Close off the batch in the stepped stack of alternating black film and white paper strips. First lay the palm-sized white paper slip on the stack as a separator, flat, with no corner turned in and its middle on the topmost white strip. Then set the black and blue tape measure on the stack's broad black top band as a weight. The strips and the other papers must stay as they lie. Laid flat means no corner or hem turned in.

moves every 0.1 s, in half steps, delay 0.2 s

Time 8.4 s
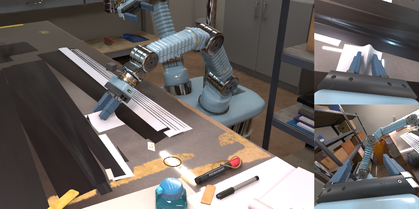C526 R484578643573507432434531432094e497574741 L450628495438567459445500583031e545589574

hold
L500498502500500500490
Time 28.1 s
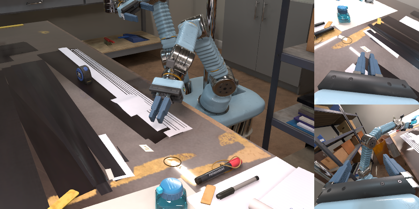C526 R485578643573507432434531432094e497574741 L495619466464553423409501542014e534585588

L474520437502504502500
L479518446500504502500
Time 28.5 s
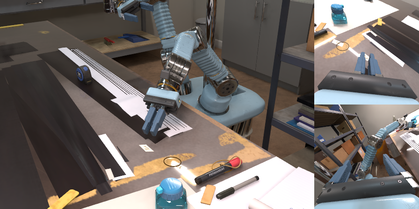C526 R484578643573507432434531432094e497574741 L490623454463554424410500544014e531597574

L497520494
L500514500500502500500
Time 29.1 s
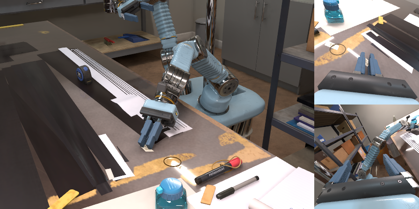C526 R485578643573507432434531432094e497574741 L488628450460553425412500547014e532599571

L507502507502538498500
L509502509502540500500
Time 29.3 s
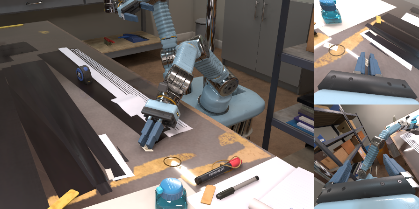C526 R484578643573507432434531432094e497574741 L488628450454553429416500554014e537598569

L507502509502540500500
L507502509500538500500
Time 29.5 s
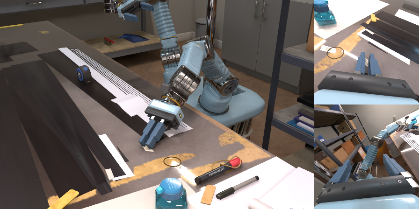C526 R484578643573507432434531432094e497574741 L489628451445553436424500565014e542599565

L507502507500530500500
L508502505500524500500
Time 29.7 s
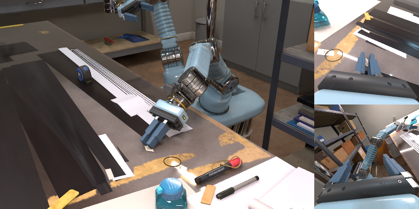C526 R484578643573507432434531432094e497574741 L489628451437553444433500575014e545601562

hold
L502502502502506498500
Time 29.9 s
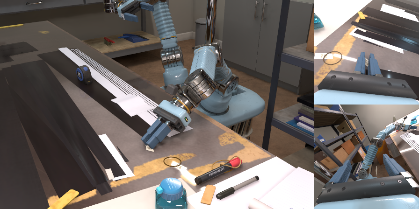C526 R484578643573507432434531432094e497574741 L490628452431552450441500581014e547603559

hold
hold
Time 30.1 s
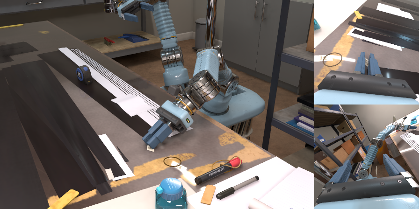C526 R485578643573507432434531432094e497574741 L490628452429552452444500583014e548605558

hold
L504488504
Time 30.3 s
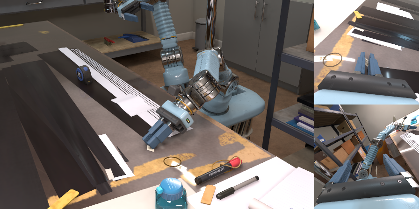C526 R485578643573507432434531432094e497574741 L490628452429553453444500583014e548605558

L507472509500500498510
L518454524500498498500
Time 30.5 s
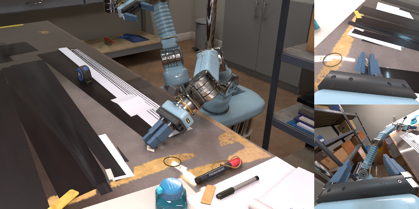C526 R485578643573507432434531432094e497574741 L490628452429553453444499583014e548605558

L530446543502498496524
L540438564505496492500
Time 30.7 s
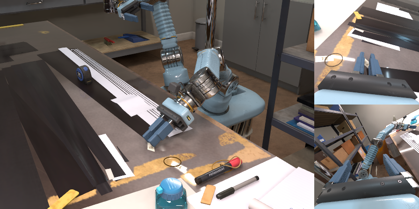C526 R484578643573507432434531432094e497574741 L491624453430553453444500583024e549602559

L545434575507496491527
L546432581507496491500
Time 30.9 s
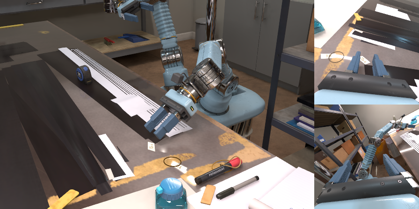C526 R485578643573507432434531432094e497574741 L494620458431555453443500583041e549599562

L546436581507496491530e533434574
L544438581507496493500e537442572
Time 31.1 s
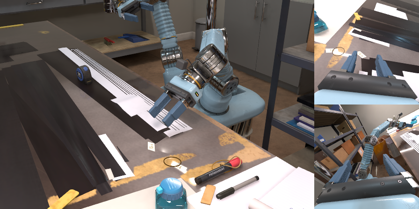C526 R485578643573507432434531432094e497574741 L500612467434559453442500581065e554586573

L541442576505496492516
L532456559505498492500
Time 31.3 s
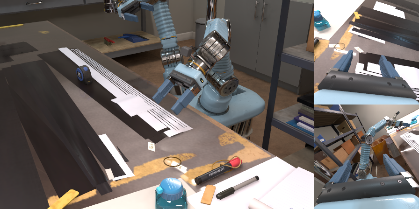C526 R485578643573507432434531432094e497574741 L504606475436561453441500580085e558580581

L522468540
L512484521
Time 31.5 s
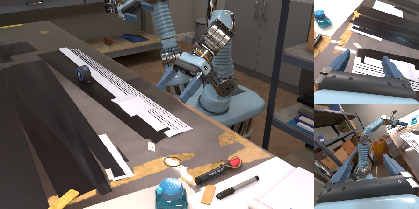C526 R485578643573507432434531432094e497574741 L508601482438563453440500580094e563576586

hold
L502496502
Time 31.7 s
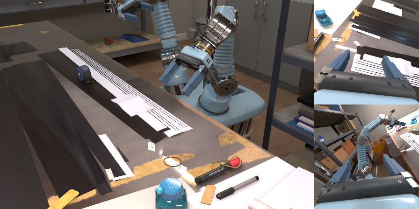C526 R485578643573507432434531432094e497574741 L509600484439564454440500580094e565575588

hold
hold
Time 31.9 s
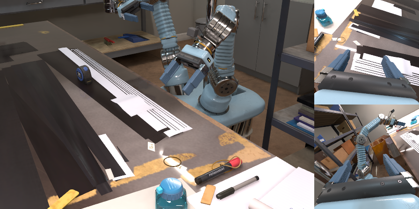C526 R484578643573507432434531432094e497574741 L509600484439564454440500580094e565575588

hold
hold
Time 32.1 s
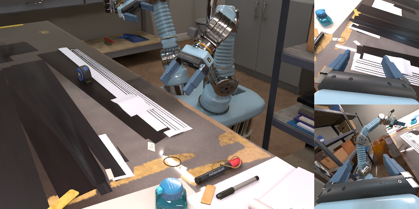C526 R484578643573507432434531432094e497574741 L509600484439564454440500580094e565575588

hold
hold
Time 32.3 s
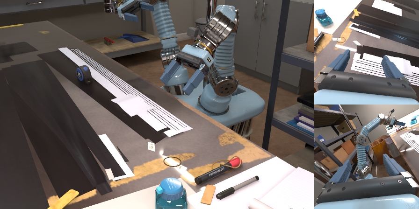C526 R485578643573507432434531432094e497574741 L509600484439564454440500580094e565575588

hold
hold
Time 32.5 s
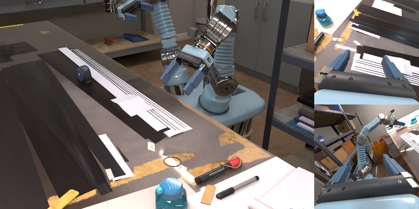C526 R485578643573507432434531432094e497574741 L509600484439564454440500580094e565575588

hold
hold
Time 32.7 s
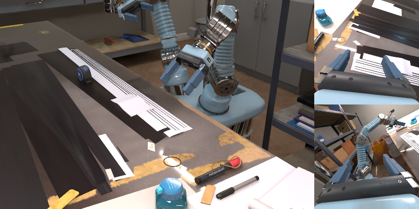C526 R485578643573507432434531432094e497574741 L509600484439564454440500580094e565575588

done
